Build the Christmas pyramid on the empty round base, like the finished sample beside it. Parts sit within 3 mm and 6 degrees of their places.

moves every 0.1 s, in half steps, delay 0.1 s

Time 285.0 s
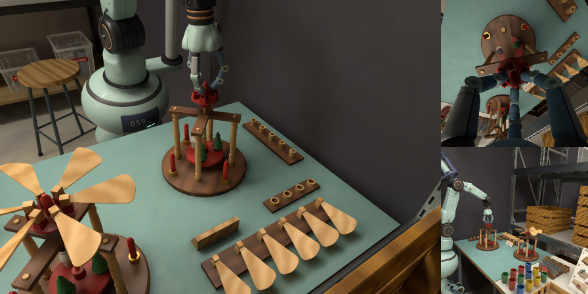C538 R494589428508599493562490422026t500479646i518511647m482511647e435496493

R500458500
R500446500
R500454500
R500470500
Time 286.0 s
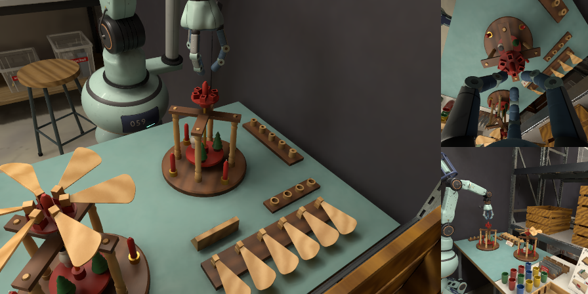C538 R494577428508599493562490422028t500478647i519511647m481511647e432495496

B523507499
B534510498
B535510498
B526507499
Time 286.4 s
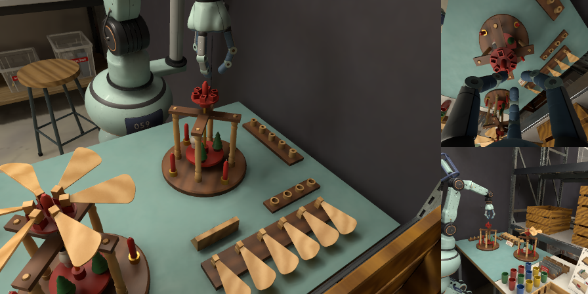C538 R500576423508599493561490422028t500478647i519511647m481511647e439495490

hold
hold
hold
hold
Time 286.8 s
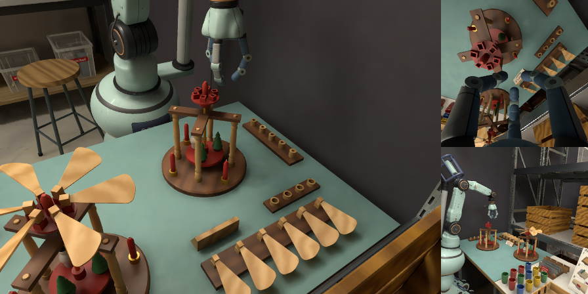C538 R506577417508599493561490422028t500478647i519511647m481511647e444495485

hold
hold
hold
hold
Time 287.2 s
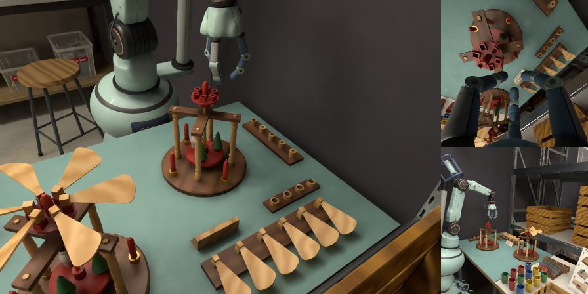C538 R505577418508599493561490422028t500478647i519511647m481511647e444495486

hold
R502492498t500502500i498499500m502499500
R506488498t500504498i496498498m504498498
R521504491t500501500i499500500m501500500
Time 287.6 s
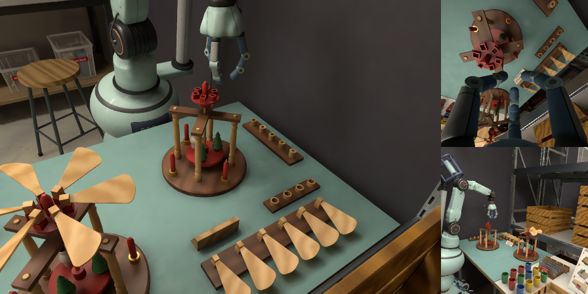C538 R506576417508599493561490422027t500478647i519511647m481511647e444495486

R541528480500502500500
R566552468498504500500t500499501i501501501m499501501
R584572461498504498500
R595586458496504498500
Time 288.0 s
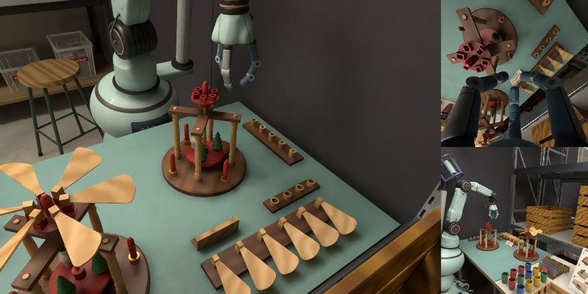C538 R514581414508599493560490421025t500479647i518510647m482510646e450497479

R595588456496504498500
R595588456496504498500
R597590456496504498500
R597590456496504498500
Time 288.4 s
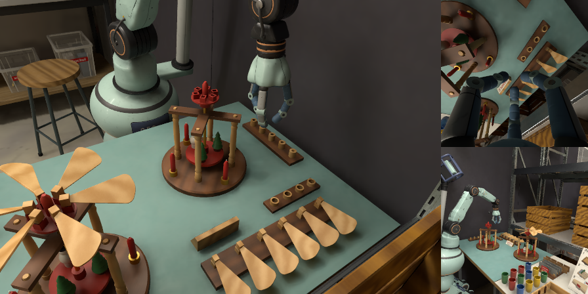C538 R534600404508599491558488419025t500480647i518510647m482510647e468508465

R597590456496504496500
R595588456496504496500
R591586457
R578576465496502498500
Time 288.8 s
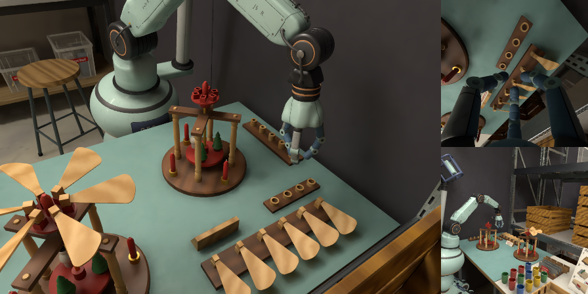C538 R555619395508599489555486418025t500480647i518510647m482510647e486527453

R562562472496504498500
R545546479
R531536484
R517526491
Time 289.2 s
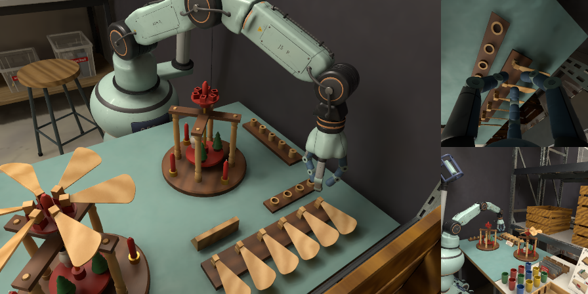C538 R569633389508599488553485417025t500480647i518510647m482510647e497546447

R504520498
R500510500
R500506500
hold
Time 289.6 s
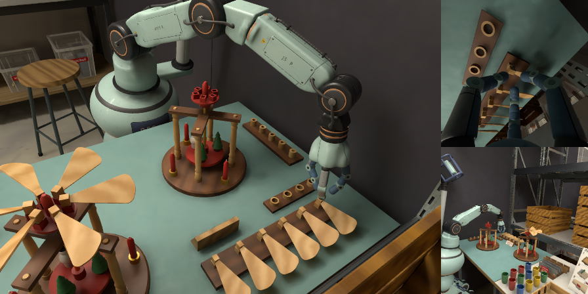C538 R571637388509599487553485417025t500480647i518510647m482510647e499551446

hold
hold
Rt500511500
Rt500525489
Rt500530480
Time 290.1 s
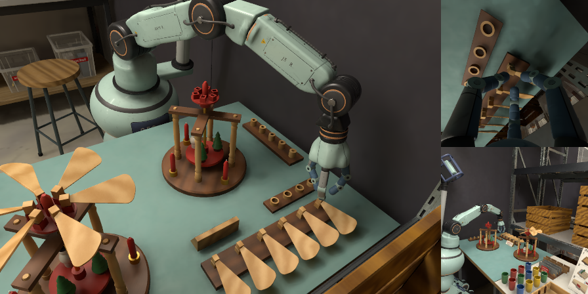C538 R571638388509599487553484417022t500485647i518510647m482510647e499551446

Rt500529476
Rt500524474
Rt500518478
Rt500512484
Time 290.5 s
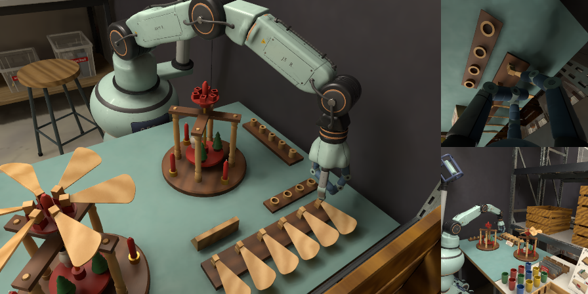C538 R571638388509599487553484417025t500521619i518510647m482510647e499551446

Rt500505488
Rt500501492
Rt500499496
Rt500499496
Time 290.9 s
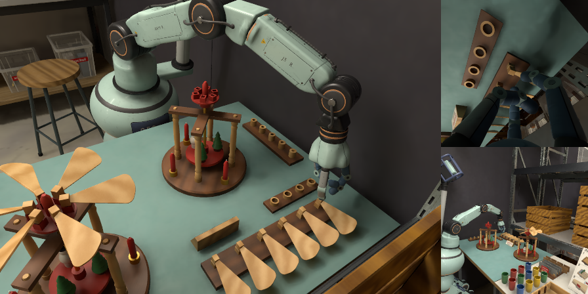C538 R571638388509599487553484417030t500528603i518510647m482510647e499551446

Rt500499496
R500502500
R498506504500500498500
R498512508
R498522508t500500501
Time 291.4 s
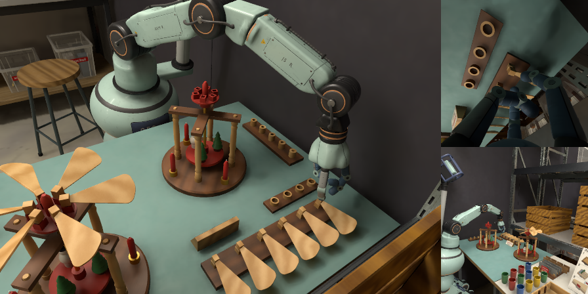C538 R571638388509599487553484417029t500527599i518510647m482510647e498550446

R498532508
R500530504
R500522502500498498500t500501502
hold
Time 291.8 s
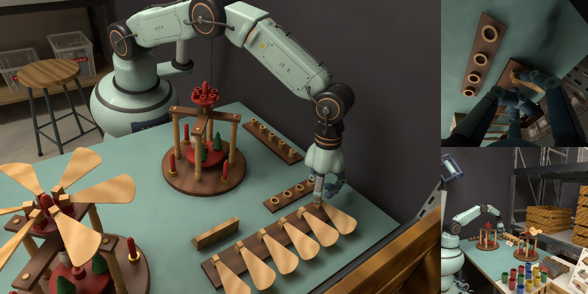C538 R570644389510599487553484417030t500527600i518510647m482510647e499551446

Rt500501502
hold
hold
R500504498
R498508498
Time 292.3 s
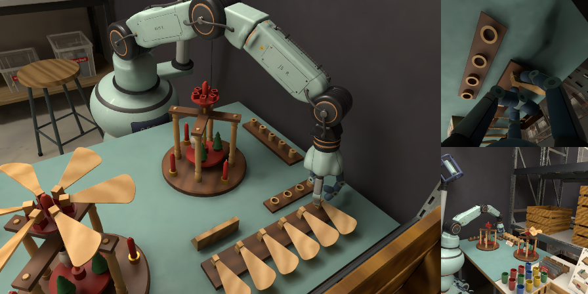C538 R570645389511599487553484417030t500529602i518510647m482510647e499551446

hold
hold
hold
Ri492495500m508496500
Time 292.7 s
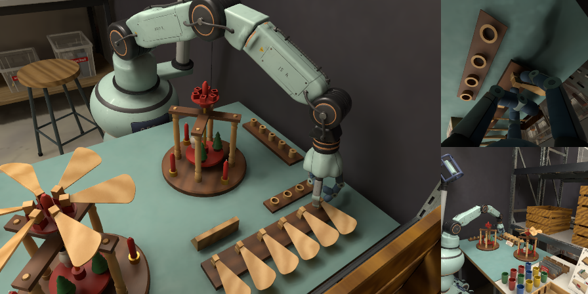C538 R570646389511599487553484417030t500529602i518510647m482510647e499551446

hold
Rm507496500
hold
Ri495498498m505497498
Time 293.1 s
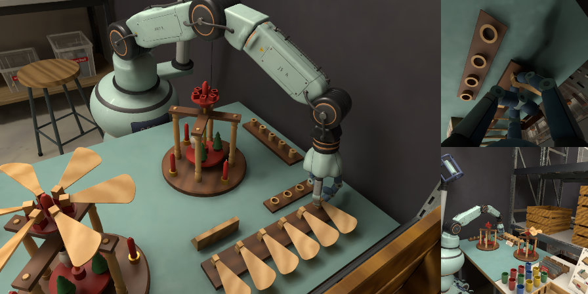C538 R570646389511599487553484417022t500529602i513507648m487507647e499551446

Ri493498497m508496497
Ri491498496m510495496
Ri490498495m512495495
Ri488498494m513496494
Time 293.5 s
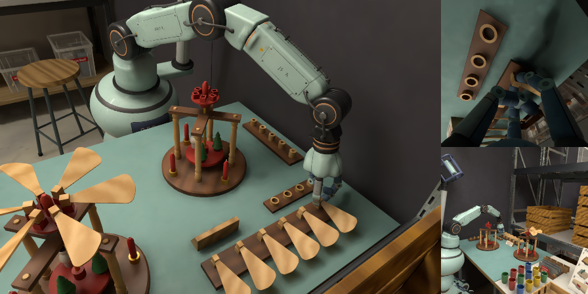C538 R570646389511599487553484417021t500529602i512506647m488506648e499551446

Ri487498493m514496493
hold
hold
R500500500
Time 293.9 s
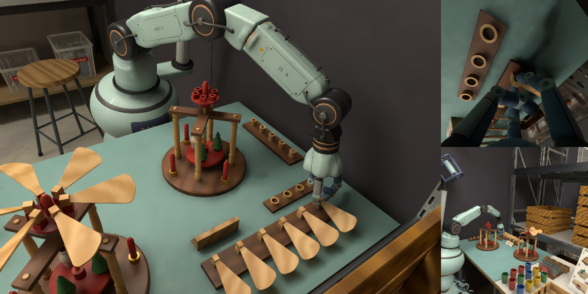C538 R570646389511599487553484417020t500529602i511505647m489505647e499551446

hold
hold
R500492500
R500478500
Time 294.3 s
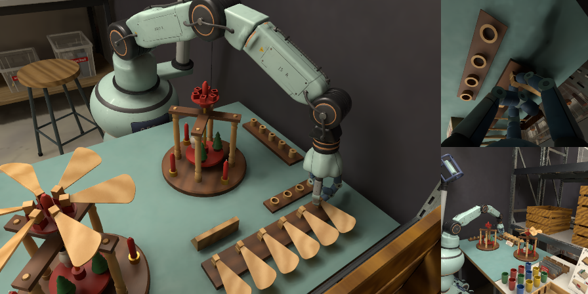C538 R570646389511599487554484417019t500529602i511505646m488505647e499551446

R498462502
R494446504
R473432514500498502500
R446420529500494502500
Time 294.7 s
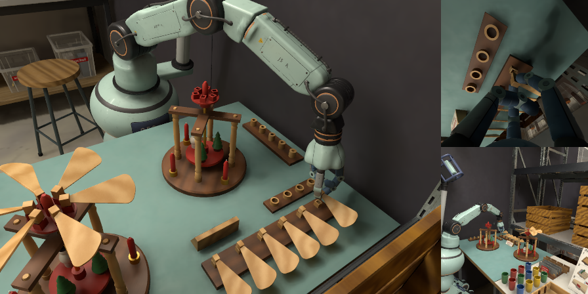C538 R569639389511599487553483417019t500529602i511505646m488504647e497547447

R421412541500490502500
R407414549502490502500
R403422552502490502500
R399424554502488502500
